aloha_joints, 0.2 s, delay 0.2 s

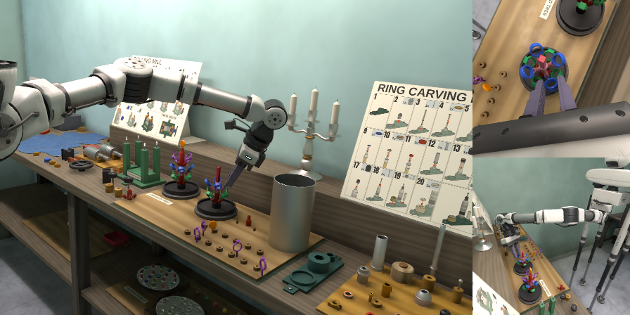R joints -12 102 110 66 82 103 9, 820 -108 107, -12 45 -88, 87 48 13, 21. Torso joints 679. Camera -34 -705 461, 80 54 -27, 58 -81 7
[-0.205, 1.780, 1.920, 1.150, 1.436, 1.793, 0.164, 0.19, 0.679]

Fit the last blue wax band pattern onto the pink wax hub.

[-0.205, 1.780, 1.917, 1.146, 1.433, 1.794, 0.164, 0.26, 0.679]
